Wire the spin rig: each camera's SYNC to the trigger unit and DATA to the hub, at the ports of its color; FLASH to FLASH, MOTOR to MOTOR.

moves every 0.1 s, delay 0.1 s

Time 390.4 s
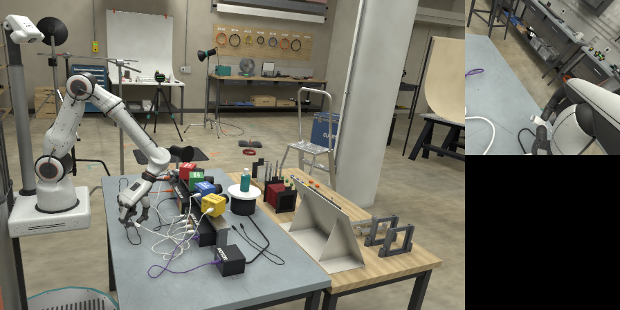C518 R416686574500600499436499423002t524550654i526582656m509564589r485561580l469560572e359551593

R503489550501482501500
R503489551501482500500
R504489552501481500500
R504488551501482500500
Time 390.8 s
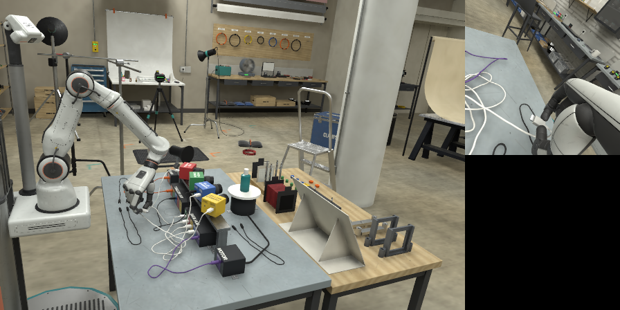C518 R418682597500600498461498408002t524550654i526582656m509564589r485561580l469560572e355551599

R503488551501482500500
R503488551501482500500
R504489552502481501500
R504489552502481501500
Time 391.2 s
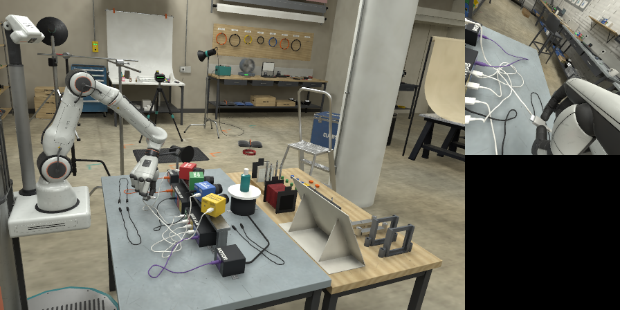C518 R421677620500600498488498401002t524550654i526582656m509564589r485561580l469560572e353551606

R504489550501482500500
R503490544501484500500
R502492533501488500500
R501495520502493500500
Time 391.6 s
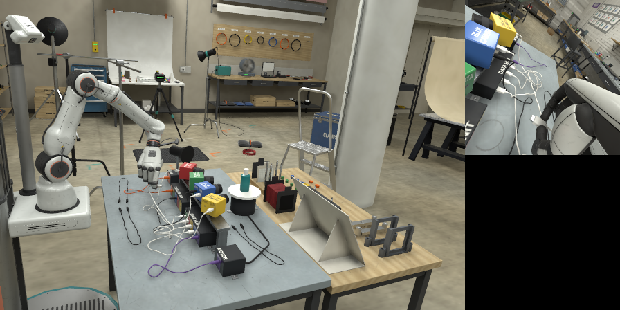C518 R422673639500600497512497401002t524550654i526582656m509564589r485561580l469560572e353553612

R501497508
hold
R500499498501500500500
hold
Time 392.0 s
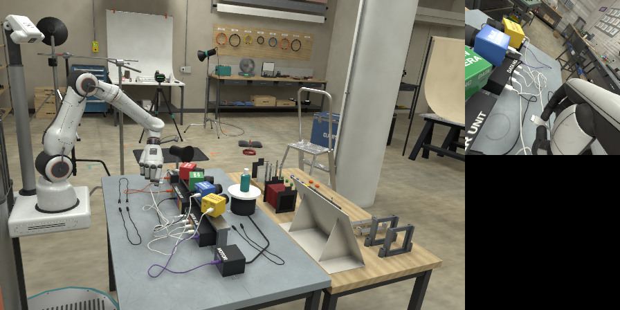C518 R423672641500600499514499401002t524550654i526582656m509564589r485561580l469560572e353553612

hold
R511498501t502513495i503486493
R522497503499501500500t503521490i505479488m500500501r500500501l501499501
R532496505t503524488i505476486
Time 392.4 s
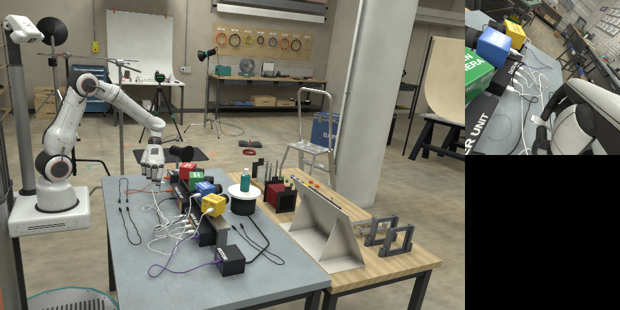C518 R427671642500600498514498401002t524550654i526582656m509564589r485561580l469559572e355554614

R538496507498502500500t503526487i505476485r500500499
R538496507i505475485m500500499l500500499
R535497506
R529497505500500499500i505475484
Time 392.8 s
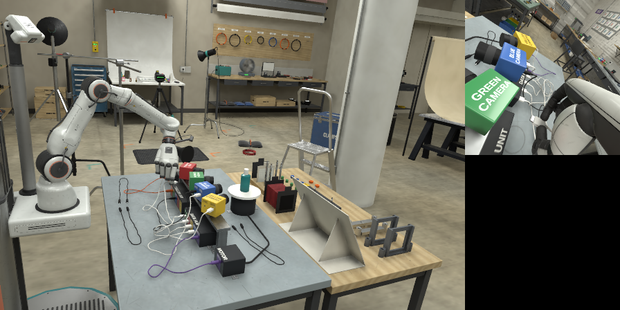C518 R444670645499600496512496401002t524550655i527582657m509564589r485561579l469559572e366560619

R521498503
R511499501
hold
hold
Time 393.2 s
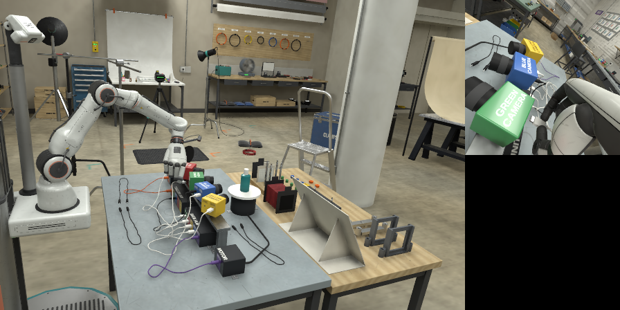C518 R450670645499600496512496401002t523550655i526582657m509564589r485561579l468559572e369563621

hold
R502499500500502499500
R505499501499504498500
R507499500
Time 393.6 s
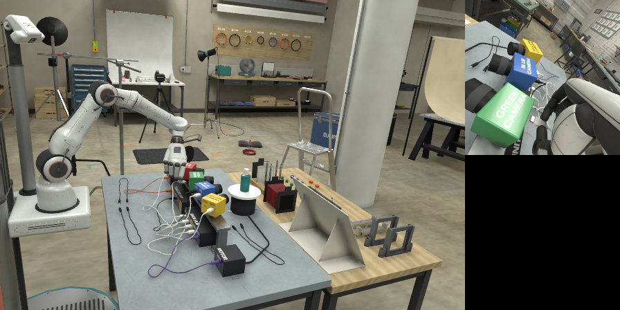C518 R451669646500600495509495401002t523550655i526582657m509564589r485561579l468559572e370564622

R506499500499502499500
R503499500500501500500
hold
hold
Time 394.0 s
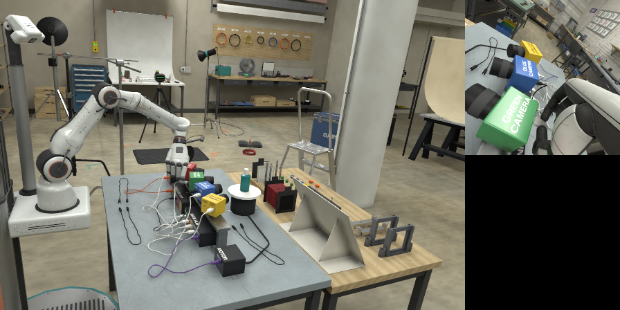C518 R453669646500600495507495400002t523550655i526582657m509564589r485561579l468559572e372565623

hold
hold
R502499499
R504499499
R504499499
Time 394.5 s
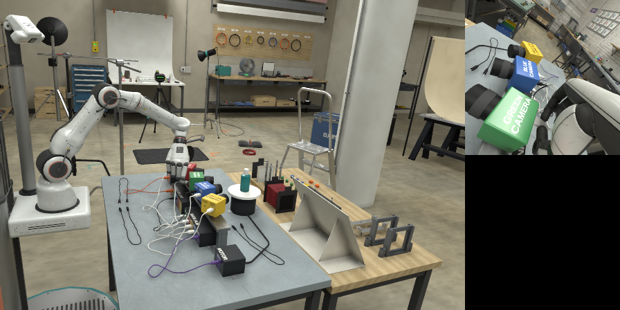C518 R454669646501600495507495400002t523550655i525582657m509564589r485561579l468559572e372566623

R504499499
R505499501499500499500
R506499502
hold
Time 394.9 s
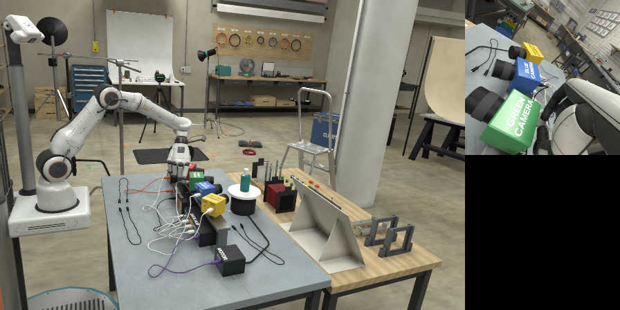C518 R455669646501600494507494400002t522550655i525583657m509564589r485561579l468559572e373567624

R503499501500499500500t507525487i506474483
hold
R502499500
hold
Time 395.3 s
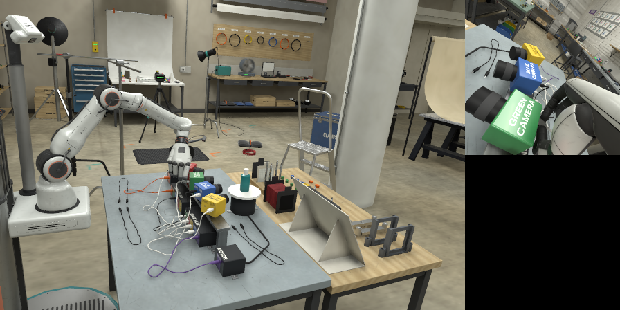C518 R456669647501600494507494400002t524550655i526582657m509564589r485561579l468559572e374567624

R503499500
R506499501499500500500
R508498501498500500500
R510498503498499499500
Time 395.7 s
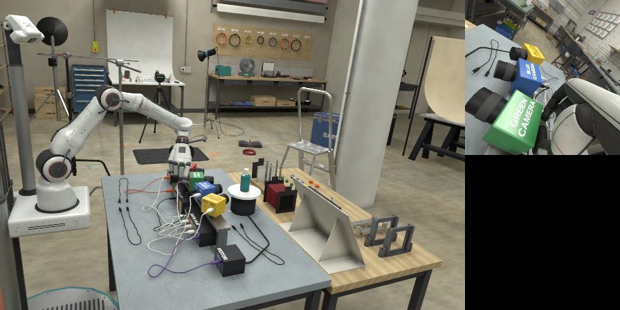C518 R456669646501600492507492401001t522550655i525583657m509564589r485561579l468559572e375568625

R510498503t505526485i505475484
hold
R508498502500499500500
R507498502
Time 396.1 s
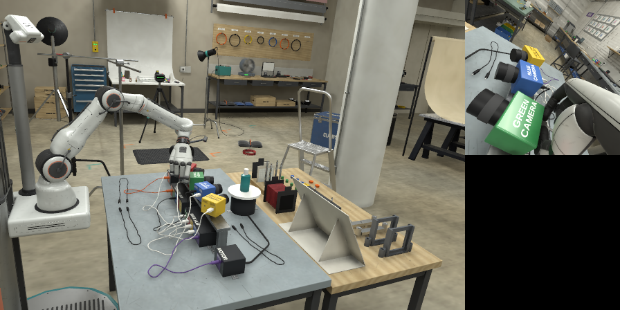C518 R457669647501600491507491401001t520551655i526583657m509564589r485561579l468559572e375569625

hold
R504498501
R500498499
R498498499
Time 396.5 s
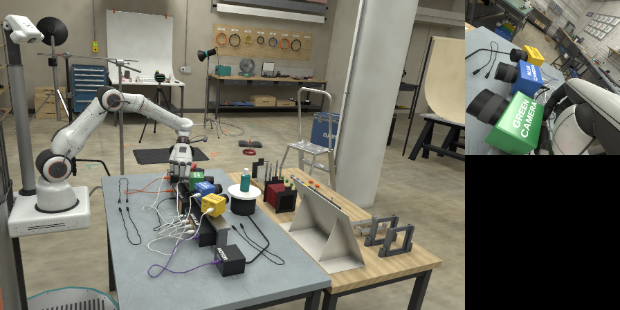C518 R457669647502600491507491401001t521551655i527583657m509564589r485561579l468559572e375568625

R498499499
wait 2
Rt503513494i501486493
Rt499500500i500499500
Rt500499500i500501500
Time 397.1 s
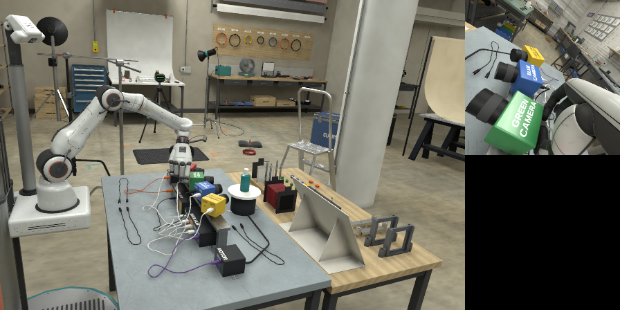C518 R457669646501600491508491401001t521551655i526583657m509564589r485561579l468559572e374568625

Rt500498500i501502500
Rt500498500i500502500
Rt500497500i500502500
Rt502492500i499508499m500499506r500498505l501498505
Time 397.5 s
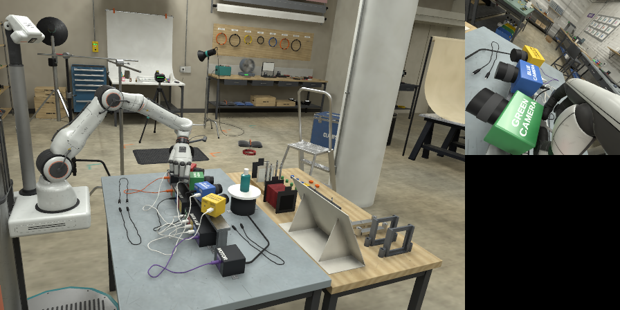C518 R457669647501600491508491401006t521548655i527586658m509564589r485561579l468559572e374568625

Rt502494500i498507499m500499508
Rt503496500i498504499m500499508r500498510l501498508
Rm499500509r500498507l501499506
Rm499499508r500500505
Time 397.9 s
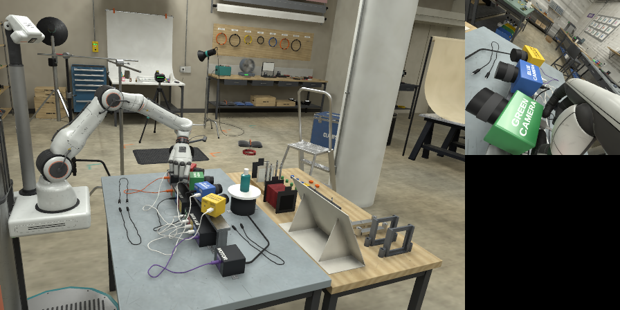C518 R457669647501600491508491401014t524542655i525592657m509562599r486558589l469556580e374568625

Rr500500503l501500502
Rm500500503r500500503l501500503
hold
R499495499r500499502
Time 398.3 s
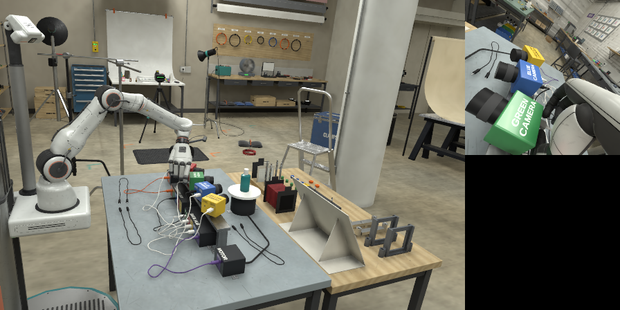C518 R457669647501600491508491401014t524542655i525592657m509562604r486558593l470556584e374568625

R497487499m500500501
R491480498
R482476496
R479477495
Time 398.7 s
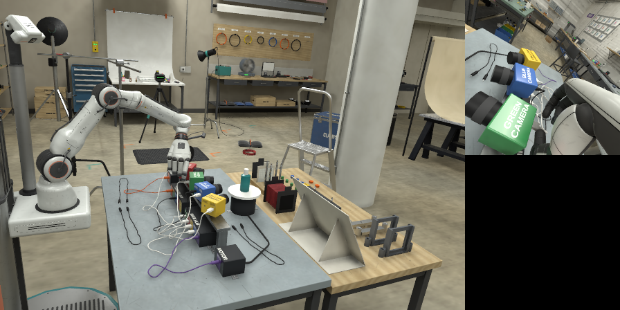C518 R453662646501600492508491401014t524542655i525592657m509562605r486557593l470556584e370564622

R481481495
R488489496
R495495497
hold
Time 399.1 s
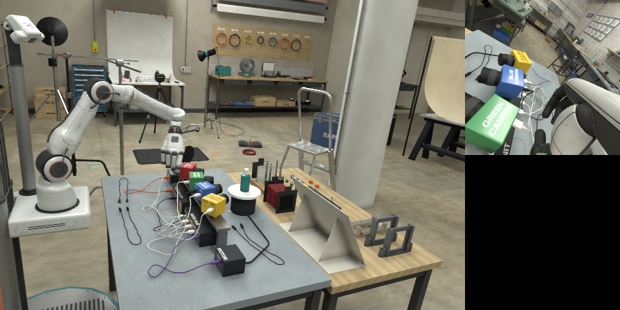C518 R447657645501600491508491401014t524542655i525592657m509562605r486557593l470556584e365560620

hold
hold
B499503500
B498510500
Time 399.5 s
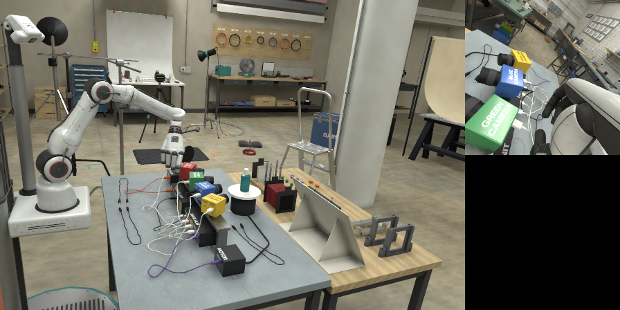C518 R447657645501600491508491401014t524542655i525592657m509562605r486557593l470556584e365560620

B497520500
B495530500
B493539501
B492547501
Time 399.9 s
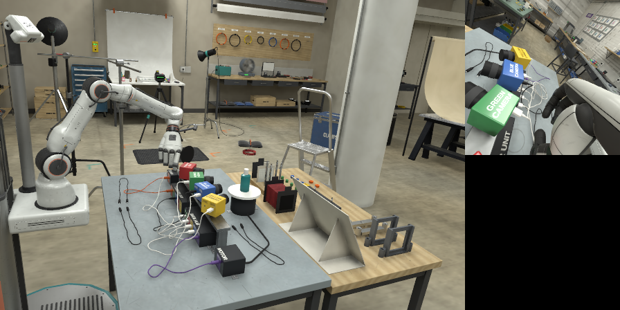C518 R441657656501600492508492401014t524542655i525592657m509562605r486557593l470556584e359560630

B491554500
B490560500
B490564501
B489566501
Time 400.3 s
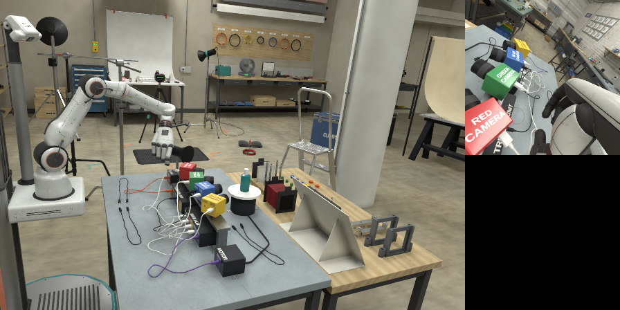C518 R427657678501600491508491401014t524542655i525592657m509562605r486557593l470556584e345560653

B489565501
B489564500
B490562500
B491558501
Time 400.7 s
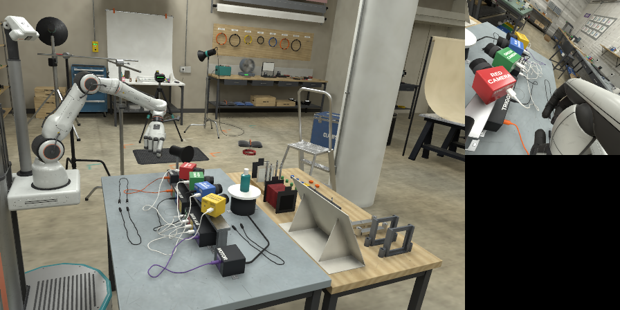C518 R411657703501600491508491401014t524542655i525592657m509562605r486557593l470556584e330560677

B492551501
B492543500
B494534500
B496526501
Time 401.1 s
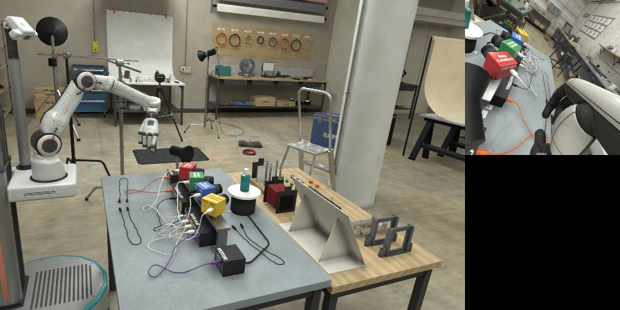C518 R401657720501600491508491401014t524542655i525592657m509562605r486557593l470556584e319560694

B498515501
B499506500
hold
hold
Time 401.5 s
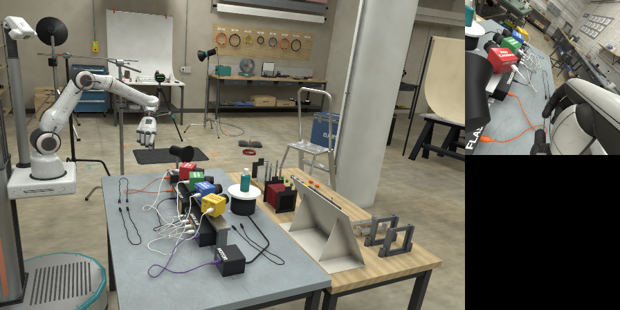C518 R399657724501600491509491401014t524542655i525592657m509562605r486557593l470556584e317560698

hold
R499500498500501500500i500499500
R498503493500504500500t500502499i500498499
R496507487501508500500t501507497i501493497m500500497r500500498l500500498
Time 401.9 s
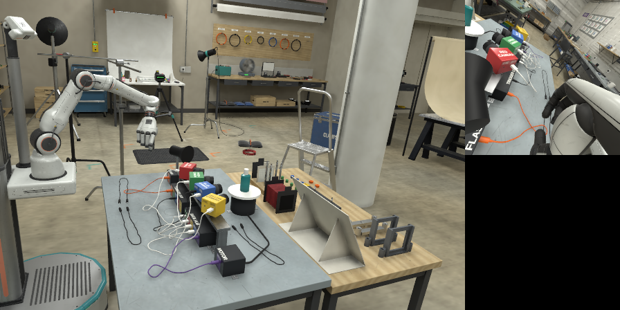C518 R398657723501600491506491401013t524542655i525591657m509562605r486557593l470556584e318561698

R494512480501513500500t500502499i500498499m500501500r500500501l500499500
R492516475501516500500t501506498i501494498m500500498r500501498l500500498
R491518473501518500500t500498502i500501502m500500502r500500501l501500501
R491517473501519500500t500501500i500497500m500500501r500500499l501500500
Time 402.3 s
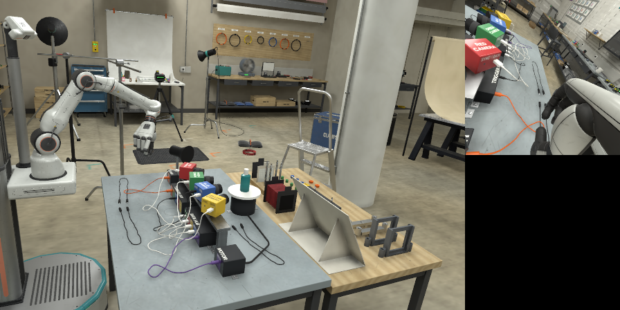C518 R395664714500600493483493402005t525547653i525587655m509561603r486557592l470556583e320561695

R492517473501518500500t499497502i499502502m500500502r500500502l501500502
R492517473502518500500r500500501l500500501
R491517474501518500500t500498501
R491517474501518500500i500501500
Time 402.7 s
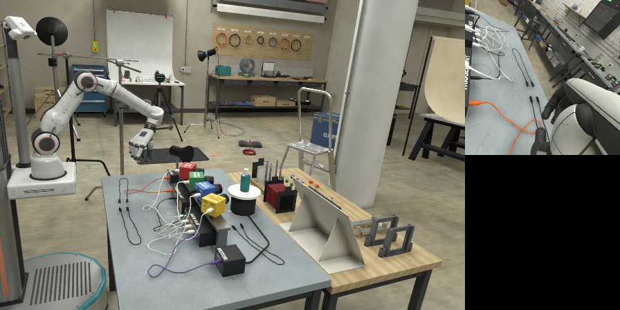C518 R391672703499600495456495410009t524545655i525589657m509561605r486557594l470556584e324561692

R491517474501518500500
R491517473501518500500
R491517473501518500500
R491516474501518499500
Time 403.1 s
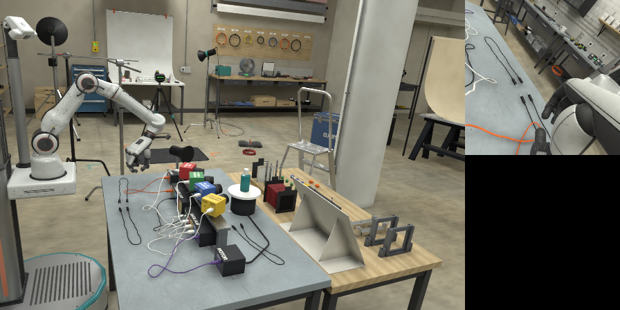C518 R387680692498600497433496426010t525544655i525589657m509561605r486557594l470556585e327562687

R491516474501518499500
R491517474501518499500
R491517473501518500500
R491516474501518499500
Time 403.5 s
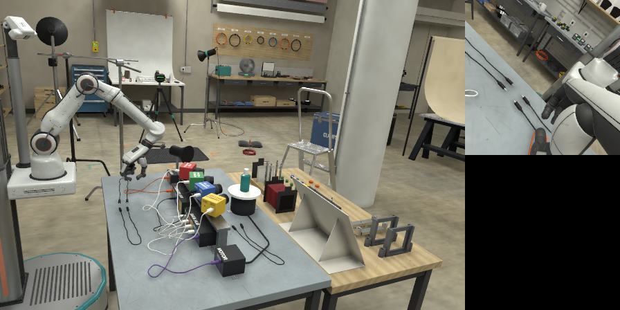C518 R383688681499600499415498447010t525544655i525589657m509561605r486557594l470556585e331563680

R491517474501517499500
R491516476501516499500
R493512480500513499500
R495508486500510499500
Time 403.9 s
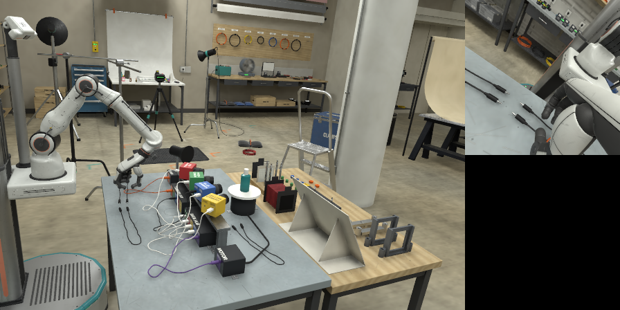C518 R380695671500600500405500469010t525544655i525589657m509561605r486557594l470556585e333563674

R497504493500505500500
hold
hold
R499499500
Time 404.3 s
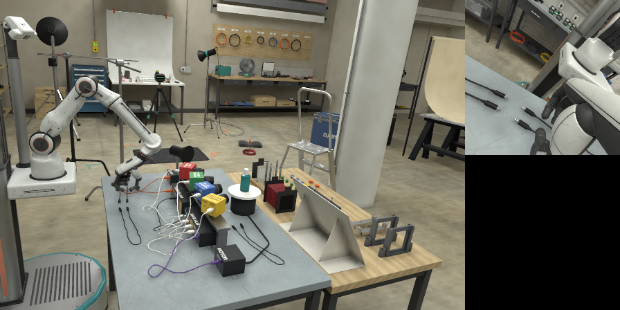C518 R379696669500600500404500474010t525544655i525589657m509561605r486557594l470556585e334564673

R499500499
R501507495499500503500
R504515490498500506500
R505519489498500506500
R504520490499500505500
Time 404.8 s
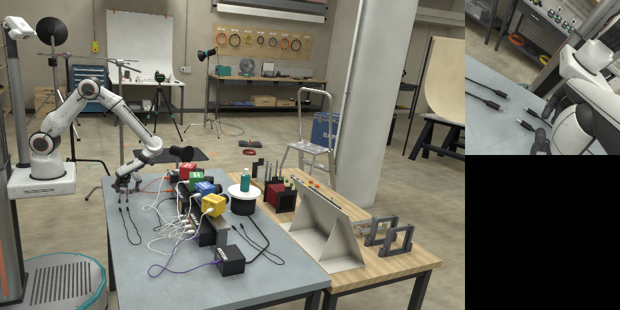C518 R380701666494600498404494474010t525544655i525589657m509561605r486557594l470556585e341570672

R503516495
R503510500500498500500
R505504502500497498500
R508501503500497497500
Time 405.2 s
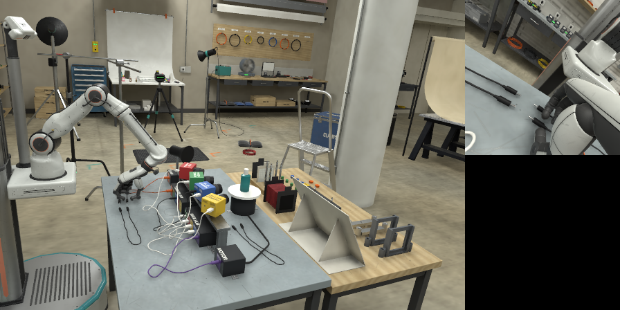C518 R382707665491600498404490472010t525544655i525589657m509561605r486557594l470556585e345574673

R509500503501496496500
R507500503501496497500
R503500501501498497500
R500502499501500496500
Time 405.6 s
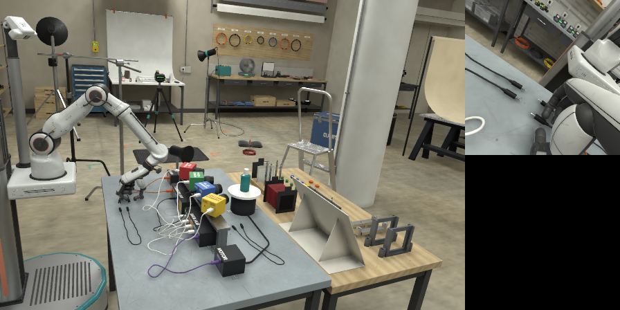C518 R386708666495600498406495467010t525544655i525589657m509561605r486557594l470556585e345574674

R497502499502501496500
R497501499502501497500
hold
hold
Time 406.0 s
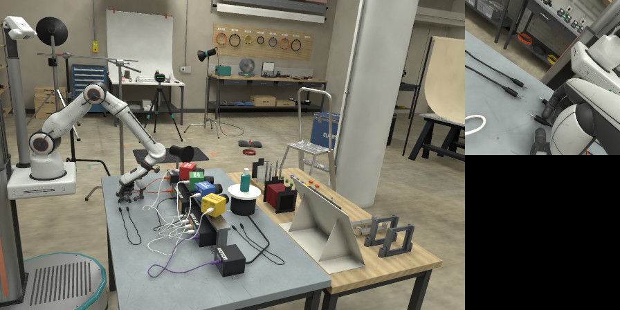C518 R385708666500600500405500468009t525544655i525589656m509561605r486557594l470556585e343572673

hold
R499499500
R499498500
hold
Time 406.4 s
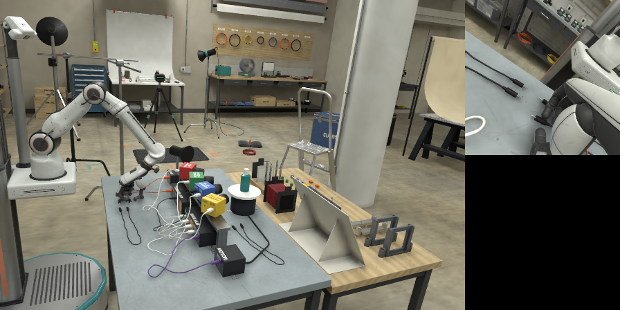C518 R385708666500600500405500468010t525544655i525589657m509561605r486557594l470556585e343571673

hold
hold
Rt500506500i501495500
hold
Ri500495500
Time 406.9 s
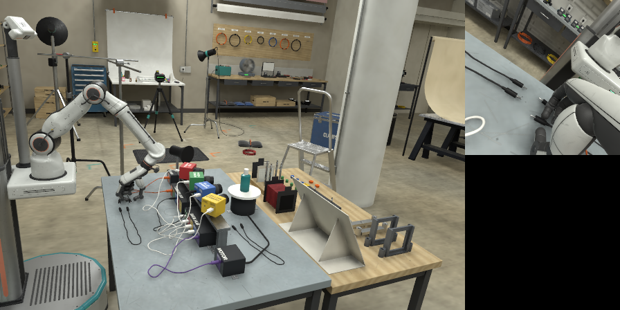C518 R385708666500600500405500468004t525548655i526586657m509561605r486557594l470556585e343571673

Rt500503500i500495500
Ri500495500
Rt500502500i501494500
Rt500503500i501494500
